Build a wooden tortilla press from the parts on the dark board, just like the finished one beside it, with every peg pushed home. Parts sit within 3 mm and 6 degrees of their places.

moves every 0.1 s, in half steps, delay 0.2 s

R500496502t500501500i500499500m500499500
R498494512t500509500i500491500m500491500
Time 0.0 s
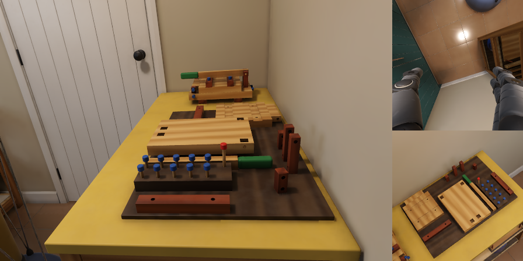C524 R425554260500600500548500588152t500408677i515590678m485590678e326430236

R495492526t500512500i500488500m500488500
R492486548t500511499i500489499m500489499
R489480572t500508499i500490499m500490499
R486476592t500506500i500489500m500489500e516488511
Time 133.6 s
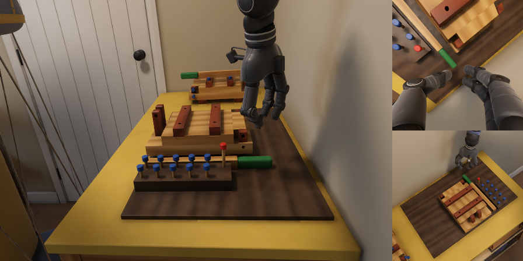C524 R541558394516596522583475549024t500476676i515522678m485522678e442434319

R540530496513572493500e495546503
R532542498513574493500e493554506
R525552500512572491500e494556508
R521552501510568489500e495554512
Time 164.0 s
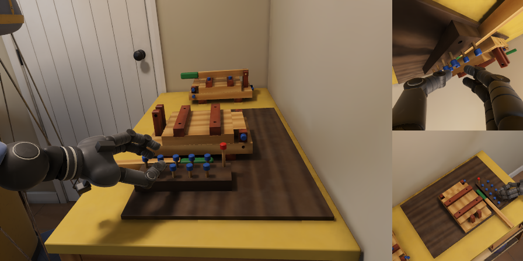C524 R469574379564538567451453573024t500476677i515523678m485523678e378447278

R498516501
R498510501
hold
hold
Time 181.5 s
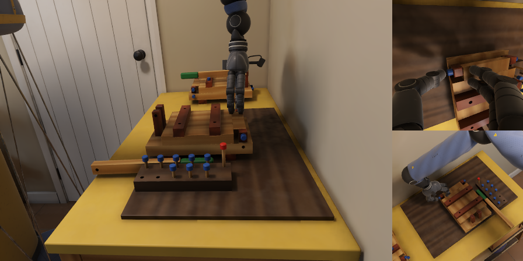C524 R528571455493595471476470408057t500461676i515540679m485541679e476425412

Rm500495499
hold
hold
Ri500499500
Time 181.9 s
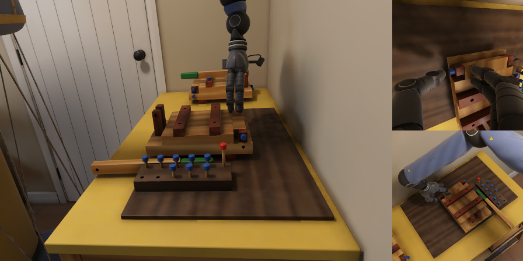C524 R528571455493595469476469408055t500461676i515539678m485540678e476425414

hold
hold
hold
R496488501t500504500i500496500m500495500
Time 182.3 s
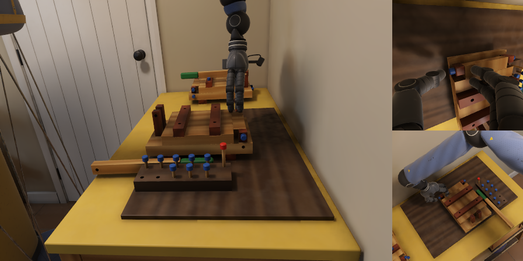C524 R528571455493595469476469408054t500461676i515538678m485538678e476425414

R496480501500502500500t500512500i500488500m500487500
R493468498499510498500i500488500
R488460493497522495500t500510500i500489500m500493500
R479458485492542492500t500505499i500496499m500495499
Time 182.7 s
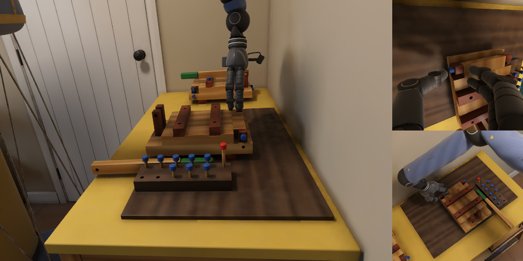C524 R527567455493595469473469409035t500471676i515529678m485528678e476423412

R474462478487558491500t500502500i500497500m500496500e498498494
R468470473485566491500t500506499i500495499m500494499e500490506
R466474472484570494500t500513496i500490497m500490497e500484516
R463478470482574494500t500502500i500498500m500497500e500480523
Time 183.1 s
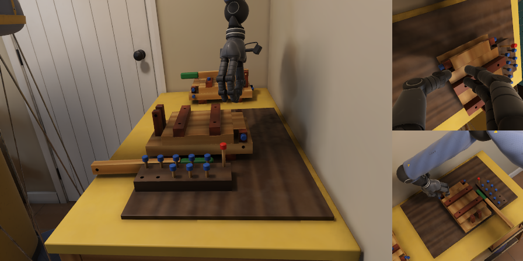C524 R522560450487593466439465429024t500476676i515523678m485523678e476420409

R461488469481574497500t500495502i500503501m500503501e500494516
R460492465481574499500e499500513
R459496461482574503500e502510501
R461496462481574505500e501516502
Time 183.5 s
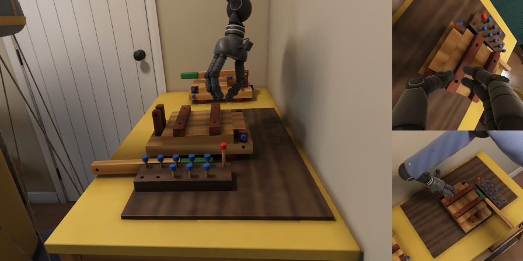C524 R513557442468589466409461483022t500477677i515522678m485522678e476416410

R457504462481574507500e502522491
R459498463482574509500e500522477
R461494461485574512500e498522461
R458500459487574514500e497532439
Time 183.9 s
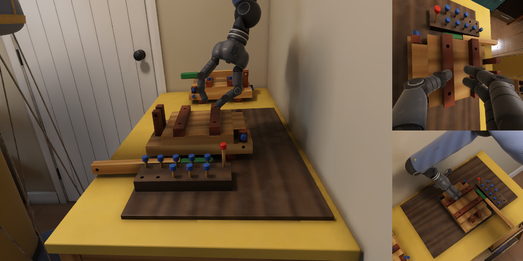C524 R505557435451584476415459531024t500476677i515522678m485522678e476416405

R458496457489574515500e494524419
R456500458492572517500e488526404
R459498461494568518500e479528394
R462496464496564517500e469538382
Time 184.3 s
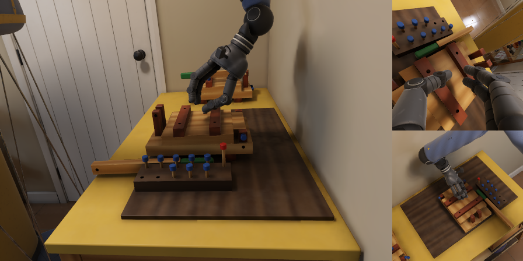C524 R496557427435576500448456573024t500476677i515523678m485523678e474420385

R465498468500558515500e461546372
R465498470502556514500e449544368
R464500472504554514500e443552366
R466498472504554514500e428552364
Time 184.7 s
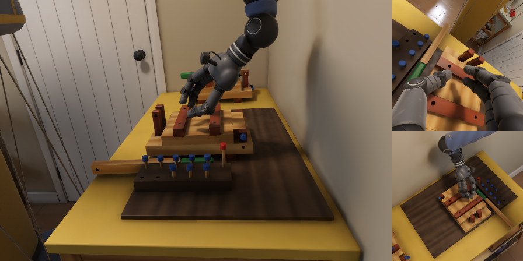C524 R488557420433568531495454589024t500476677i515523678m485523678e466427357

R468498471505552513500
R468498471507550511500
R466498472509550510500
R466498472509552510500
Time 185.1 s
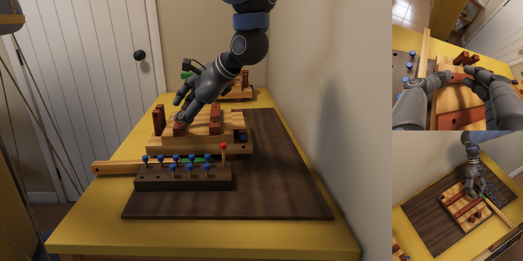C524 R483557415442562553527453584024t500476677i515523678m485523678e449437328

R466498472510554508500e378538381
R466498472510554508500e374516390
R466498472512554507500e382498403
R467498476514554505500e378498412
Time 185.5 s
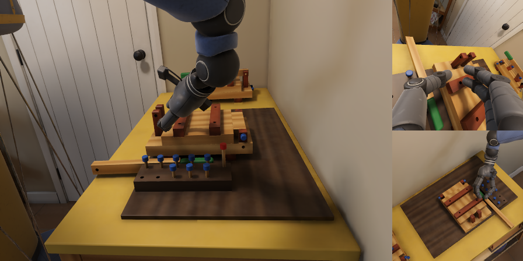C524 R476558408465554577563453562024t500476677i515523678m485523678e424444303

R464498474514554505500
R467498476513552503500
R469502477513550501500
R470506481515550500500
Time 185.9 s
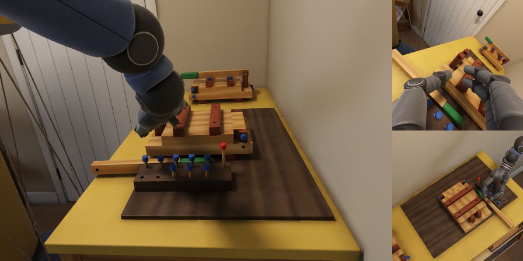C524 R470558404490547588581452534024t500476677i515523678m485523678e399443286

R471512483515552500500
R471518485514554498500
R474522486515556496500
R474530486515560494500
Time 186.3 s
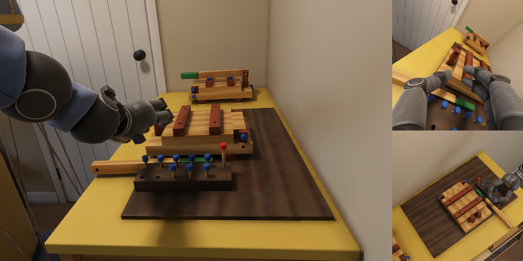C524 R465561400522539589588452499024t500476677i515523678m485523678e383443279

R474534486515562494500e483546505
R472534489514562492500
R472534489514562490500
R475530490512554491500
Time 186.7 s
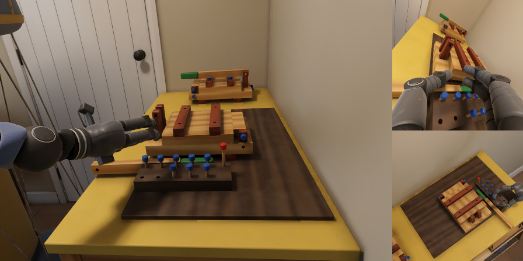C524 R461568396559529576577452458024t500476677i515523678m485523678e378451279

R482520492508542492500
R491510496505526495500
hold
R499498502
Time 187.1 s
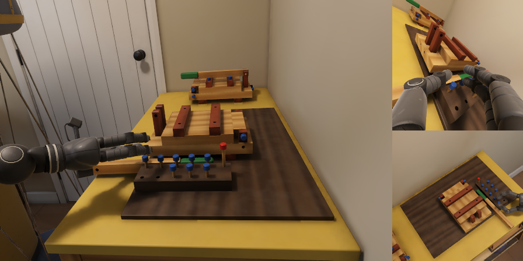C524 R458573394579522557560453435024t500476677i515523678m485523678e376466283

hold
hold
hold
hold
hold
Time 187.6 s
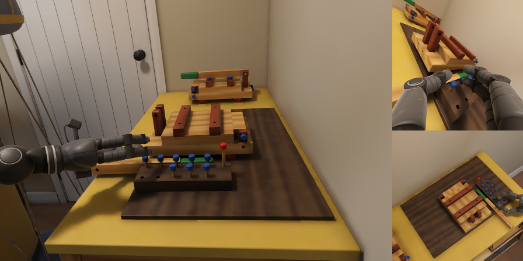C524 R458573394580521556558452434024t500476677i515523678m485523678e376467284

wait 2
R499504502499502498500
R499510502
R499518502
R499520502
R499518502500502500500
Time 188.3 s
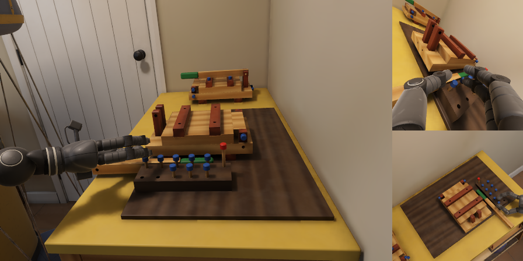C524 R458575394581520555557452434024t500476677i515523678m485523678e377469285

R498510501
R496504501
hold
hold
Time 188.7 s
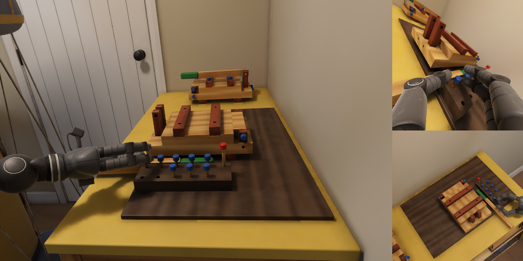C524 R458579394581520555557452433024t500476677i515523678m485523678e377472286

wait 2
Rt500506500i500496500m500495500
R499498502
Rt500506500i500496500m500495500
R498498501t500506500i500496500m500495500
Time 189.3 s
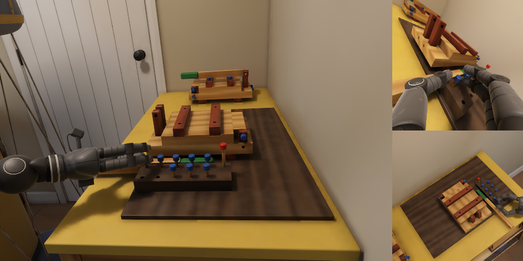C524 R458579394581520555557452433017t500480677i515520678m485519678e377472286

R498498501t500505500i500496500m500495500
Rt500501500i500496501m500499500
Ri500496500m500500499
Ri500495500
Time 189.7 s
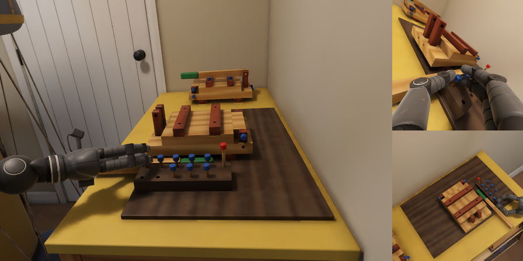C524 R458579394581520555557452433009t500484677i515516678m485517679e377472286

Ri500494500
R499494502i500495500
R499486502t500502499i500498500
R498474501t500510496i500495497m500494498
